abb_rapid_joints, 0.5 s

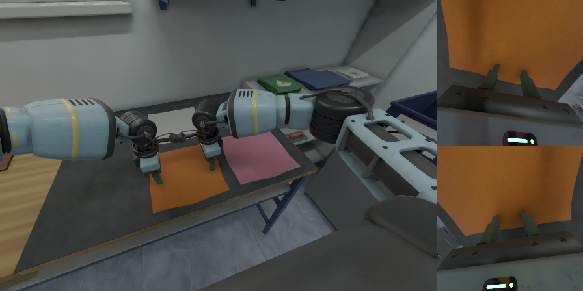R joints 114 23 -101 82 -90 78 148, 555 -109 16, 0 0 -100, 100 3 0, 45. L joints 130 10 -128 79 -67 61 150, 555 77 18, 0 2 -100, -100 -3 0, 45. Torso joints 414. Base. Head -18 45. Camera 187 -25 483, 67 -22 -71, -31 -95 0
T_ROB_R: MoveAbsJ [113.9,22.8,-101.4,82.4,-90.0,77.7,147.9], vmax, fine, tool0;
T_ROB_R: g_MoveTo 45.5;
T_ROB_L: MoveAbsJ [130.1,10.2,-127.8,79.1,-67.0,60.6,149.6], vmax, fine, tool0;
T_ROB_L: g_MoveTo 45.2;
Set_torso [414.4];
Set_base [0.0,0.0,0.0];
Set_head [-18.0,45.1];

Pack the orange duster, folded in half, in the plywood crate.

T_ROB_R: MoveAbsJ [113.5,22.7,-101.5,82.1,-90.1,77.4,147.7], vmax, fine, tool0;
T_ROB_L: MoveAbsJ [129.7,10.1,-128.0,78.9,-67.2,60.3,149.7], vmax, fine, tool0;
Set_base [-0.1,0.1,0.0];
